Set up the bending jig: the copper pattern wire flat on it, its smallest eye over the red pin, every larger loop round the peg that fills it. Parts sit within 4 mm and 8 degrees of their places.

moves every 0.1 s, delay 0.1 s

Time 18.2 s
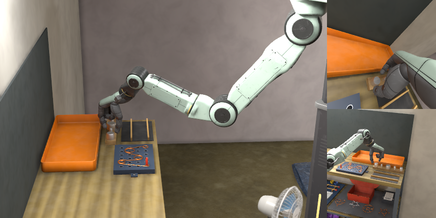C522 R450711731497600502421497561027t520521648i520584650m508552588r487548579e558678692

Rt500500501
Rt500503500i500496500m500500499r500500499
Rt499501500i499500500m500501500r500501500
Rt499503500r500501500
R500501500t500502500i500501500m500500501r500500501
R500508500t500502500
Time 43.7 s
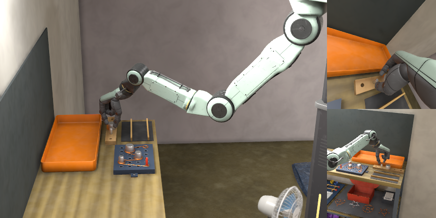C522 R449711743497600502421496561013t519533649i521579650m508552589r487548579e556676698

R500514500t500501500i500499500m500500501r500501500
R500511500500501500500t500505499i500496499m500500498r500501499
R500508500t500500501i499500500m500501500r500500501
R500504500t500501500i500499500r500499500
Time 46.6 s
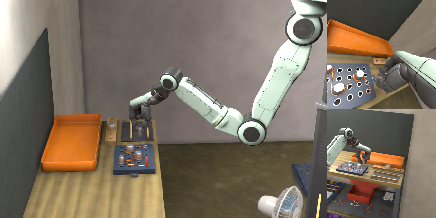C522 R482707715496600503421495561001t520542648i522570650m508554576r487551567e582692683

R507517493
R502510498
hold
R500500500
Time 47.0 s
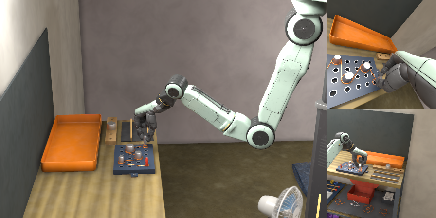C522 R485713712497600503421496561001t520542648i522570650m508554576r487552567e590694681

hold
hold
R501503500501500501500
R501507500502500501500
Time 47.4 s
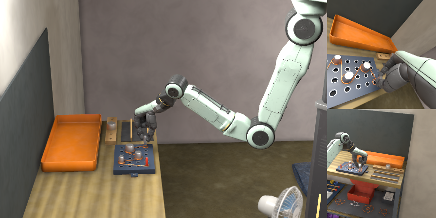C522 R485713712497600503421496561001t520542648i522570650m508554576r487552567e589694681

R501508499503500501500
R501509499
R500509500
R500507500
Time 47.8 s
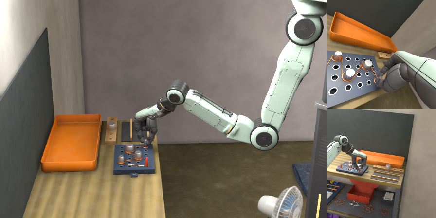C522 R486717712496600506421493561001t520542648i522570650m508554576r487552567e592695680

R500504500
hold
hold
R500501500t502508498i501492498
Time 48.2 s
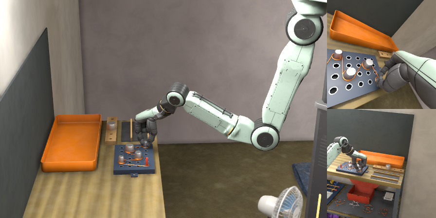C522 R486718712496600506421493561001t520542648i522570650m508554576r487552567e593695680

Rt501503499i500497499
Rt500499500i500501500
R500499500
R500494500t500499500
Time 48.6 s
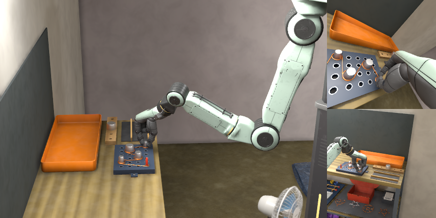C522 R486718712496600506421493561003t520541648i522572650m508554576r487552567e593695680

R500487500t500499500i500501500
R500476501t500497500i500503500
R502468503t500493500i499507499m500498503r500498503
R507465509t500490500i498510499m500500505r500497507
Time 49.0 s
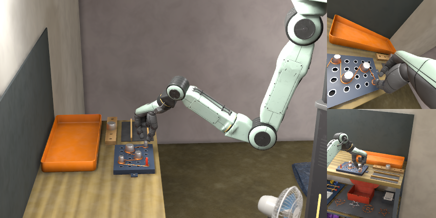C522 R486710712495600506421493561006t520539648i522574650m508554576r487552567e591695680

R512466515t500489500i498511500m500499509r500497508
R512475515t500491500i499509500m500499508r500498507
R509486512m500501505r500499505
R504494506m500500503r500500504
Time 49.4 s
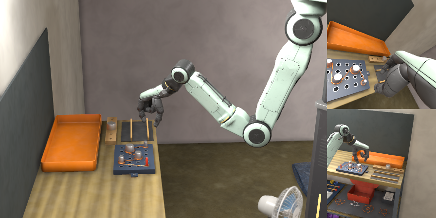C522 R490698718495600506421493561024t520526648i520586650m508552585r487548577e587694683

Ri499501500m500500503
R500500500m500500502
Rm500500502
hold
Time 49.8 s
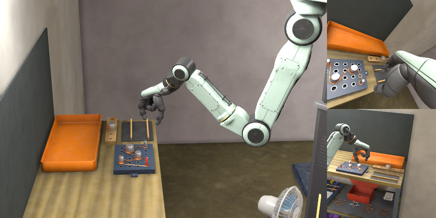C522 R491697719496600506421493561026t519525648i519588650m508553588r487548580e587693683

hold
hold
hold
hold
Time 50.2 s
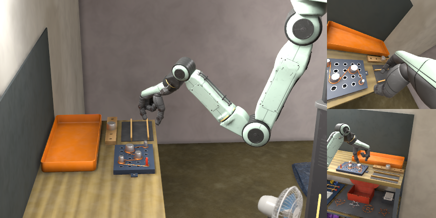C522 R491697719496600506421493561026t519525648i519588650m508552589r487548580e587693683

hold
